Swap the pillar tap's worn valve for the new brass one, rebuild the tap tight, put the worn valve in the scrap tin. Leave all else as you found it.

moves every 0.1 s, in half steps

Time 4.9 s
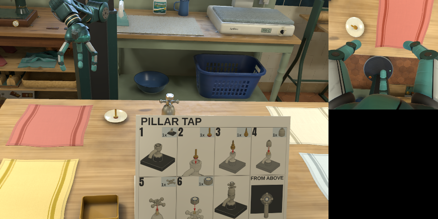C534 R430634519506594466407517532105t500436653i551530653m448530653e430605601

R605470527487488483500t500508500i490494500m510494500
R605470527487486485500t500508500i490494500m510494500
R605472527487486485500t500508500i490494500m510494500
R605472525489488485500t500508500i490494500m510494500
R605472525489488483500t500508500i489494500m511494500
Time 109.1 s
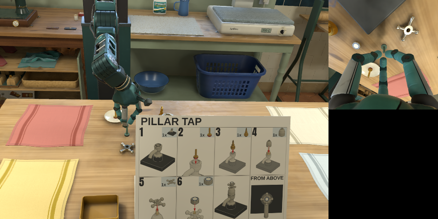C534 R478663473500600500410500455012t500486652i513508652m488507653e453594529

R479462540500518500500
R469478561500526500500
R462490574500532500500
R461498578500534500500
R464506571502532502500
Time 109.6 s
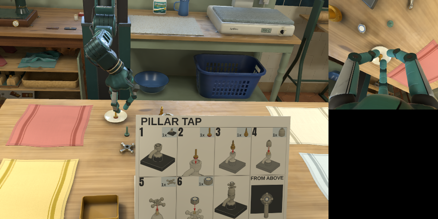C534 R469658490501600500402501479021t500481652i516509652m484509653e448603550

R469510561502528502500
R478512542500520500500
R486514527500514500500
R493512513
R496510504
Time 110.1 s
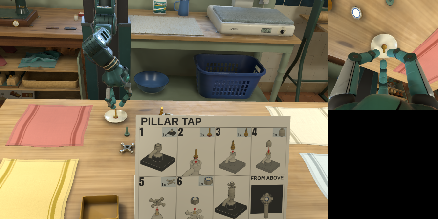C534 R465661498500600500400500493021t500481652i516509652m484510653e447606563

hold
hold
hold
R498516500
R498530498500502500500
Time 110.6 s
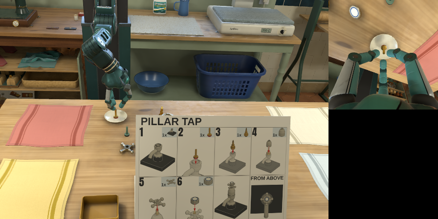C534 R465664498500600500400500493021t500481652i516509652m484510653e447606563

R498534498
R498528498
R498516500500498500500
R500506500t500502500i498499500m503498500
Rt500505500i496497500m505497500
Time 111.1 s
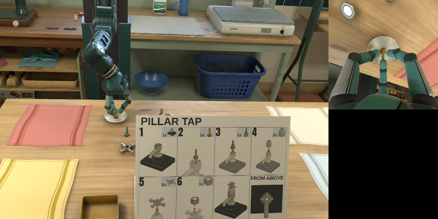C534 R464669498500600500400500492019t500482652i516509653m485509653e446606562

hold
Rt500505500i495497500m505497499
Rt500505500i495497500m505497499
Ri495497500m505497500
Rt500505500i495497500
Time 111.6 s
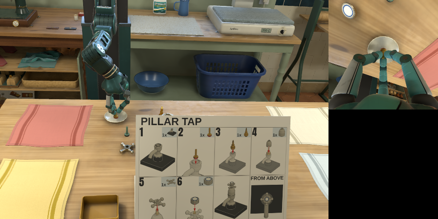C534 R465669498500600500400500492005t500489653i509505653m491505653e446606562

R500500500500502500500t500501500i498499499m501499499
Rt500504498i494497496m505497496
Rt500507495i490494493m510494493
Rt500508495i489494493m511493493
R500496500t500506497i491495495m509495495
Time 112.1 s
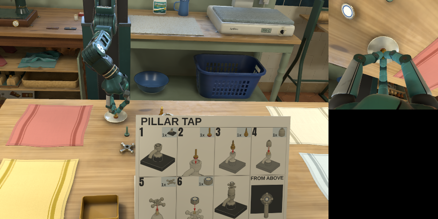C534 R465669498500600500400500493002t500490652i508505652m492505652e446606562

R502480498t500506497
R506462495
R525448482m508495495
R545440466500498500500
R562436452
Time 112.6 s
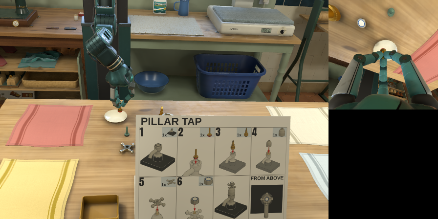C534 R471657493500600500400500492002t500490652i508505652m492505652e447605559

R573436443
R579440439500498500500
R581444439
R581446439
R581446439500498498500
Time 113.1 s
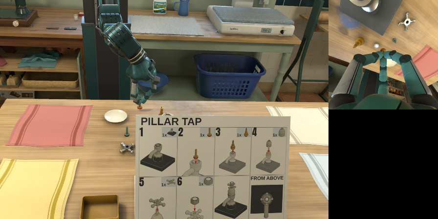C534 R491642477500600500400500491002t500490652i508505652m492505652e455599540

R581448437
R581452437
R579460441500498500500t500507496i491494494m509494494
R572472446t500508496i490494494m509494494
R553490459m509494494
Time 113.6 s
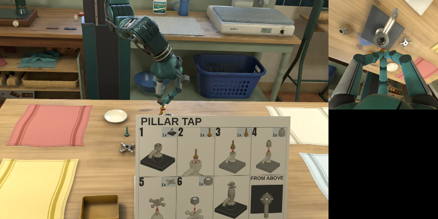C534 R511632462499600501401499490002t500490652i508505652m492505652e468586521

R534506475m509494494
R515512489
R504508496
R500504500
R500502500
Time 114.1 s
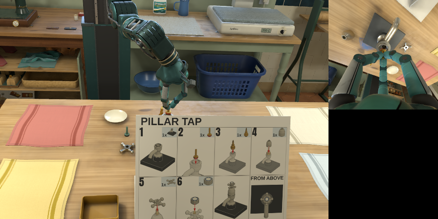C534 R514634459500600500401500490002t500490652i508505652m492505651e470582518

hold
hold
R500508498
R500518496
R500524498
R500524500m509493495
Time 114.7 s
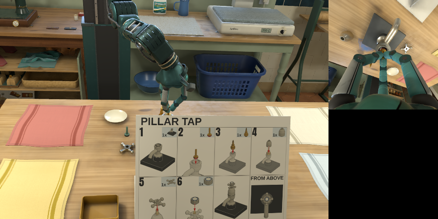C534 R514637459500600500401500490002t500490652i508505652m492505651e470581517

R500522500
R500518500m509493495
R500510500m509493494
Rm509493494
Rm509493494
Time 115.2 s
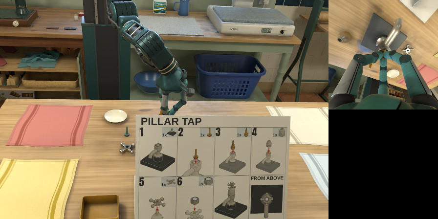C534 R514641459500600500401500490002t500490652i508505652m492505652e470581517

Rm509493494
Rt500506497i493495496m507495496
R500500500500498500500t500502499i497498499m502498499
Rt500499500i501500500m499500500
Rt500499500i501501500m499501500
R500498500t500498500i502501500m499501500
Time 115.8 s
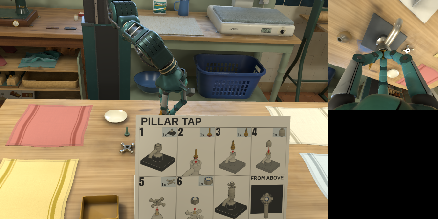C534 R514641459500600500401500489006t500489652i510506653m490506652e470581517

R500482500t500498500i502501500m498501500
R500464502t500494500i505503500m495503500
R497458514t500494500i506503500m494503500
R495466533m495503500
R491492559500498500500
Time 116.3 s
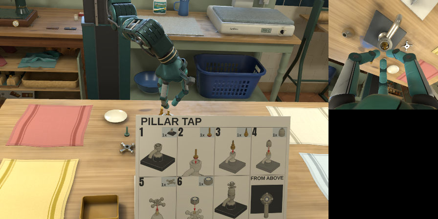C534 R514633463500600500401500489019t500482652i515509653m485509652e470584520

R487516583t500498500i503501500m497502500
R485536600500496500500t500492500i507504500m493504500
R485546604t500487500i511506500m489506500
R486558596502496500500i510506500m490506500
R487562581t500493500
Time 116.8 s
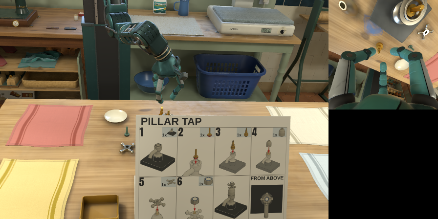C534 R510644488500600500401500486043t500470652i525515653m475515652e463598541

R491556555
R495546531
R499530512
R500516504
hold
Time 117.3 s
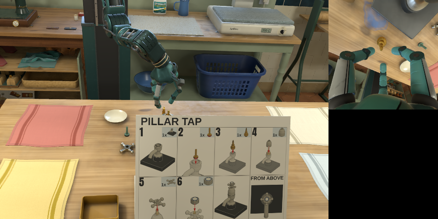C534 R509653494500600500401500486047t500468652i527516653m473516652e460602549

hold
hold
hold
R514496497500502500500
R530492493500508500500
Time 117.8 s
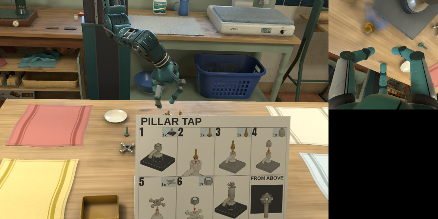C534 R511652494500600500401500487047t500468652i527516653m473516652e460602548

R543490490498512500500
R547492490498514500500
R540500493500510500500
R526506494500506500500
R510510497
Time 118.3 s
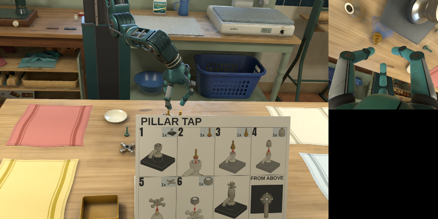C534 R520652491500600500400500495047t500468652i527516653m473516652e465600545

R504506500
hold
hold
hold
R504500498500506500500
R510500497500514500500
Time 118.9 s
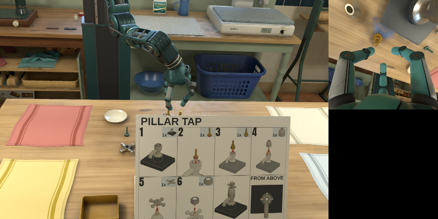C534 R521652491500600500400500497047t500468652i527516653m473516652e466600545

R518500496500522500500
R522500496500528500500
R524500494500530500500
R522500496500528498500
R516500497500522498500
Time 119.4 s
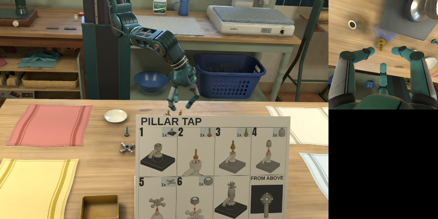C534 R526652490500600500402500520047t500468652i527516653m473516652e468599545

R510500499500514500500
R506500499
R502500500500504500500
hold
hold
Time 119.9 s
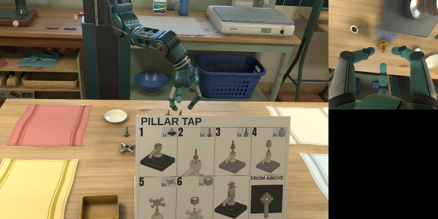C534 R527653490500600500404500527047t500468652i527516653m473516652e469599546

R500516498
R502536498
R500554498
R500564500
R500566500498498500500
